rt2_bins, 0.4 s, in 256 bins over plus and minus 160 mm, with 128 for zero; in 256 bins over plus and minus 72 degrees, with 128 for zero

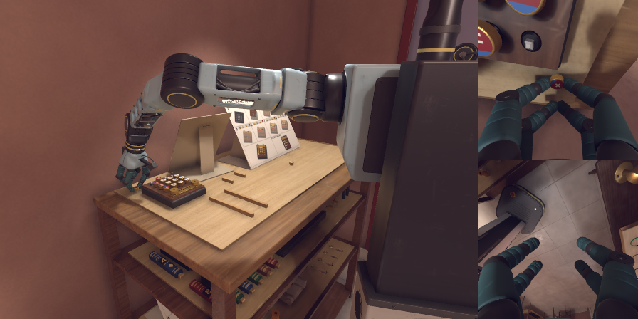R 382 -237 218, -12 -9 -99, 58 -81 0, 49, tips 19 -32 131, 19 32 131, -19 32 131, -19 -32 131. L 167 784 34, 8 29 -95, -96 30 0, 13, tips 19 13 131, 19 -17 131, -19 -7 130, -19 4 130. Base. Camera -598 250 418, 92 20 -33, 21 -98 0

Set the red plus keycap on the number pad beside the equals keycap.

0 128 128 128 128 128 128 145 128 128 128 128 128 128 128 128 128 128 128 128 127 122 158 124 142 87 254 128 128 128 128 128 128 128 128 128 128 128 128 128 128 128
